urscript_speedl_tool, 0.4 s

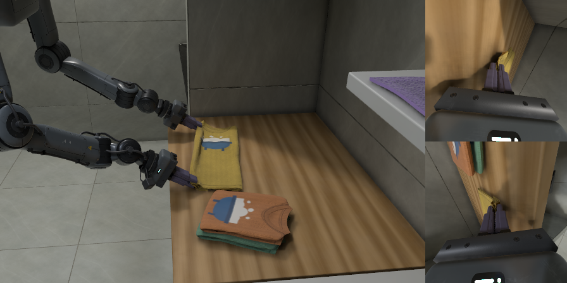R -59 659 1048, 85 51 10, -51 86 -6, 7. L -53 659 1436, 85 51 9, 51 -86 6, 6. Base. Camera 1484, 0 45 89, 100 0 0

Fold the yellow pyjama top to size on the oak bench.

speedl(in_tool([-0.004, 0.025, -0.037, 0.09, 0.01, 0.02]), a=5) # right
rq_move(234) # right
speedl(in_tool([-0.004, -0.005, -0.007, -0.08, 0.02, 0.00]), a=5) # left
rq_move(242) # left
set_base([0.000, 0.000, 0.000])
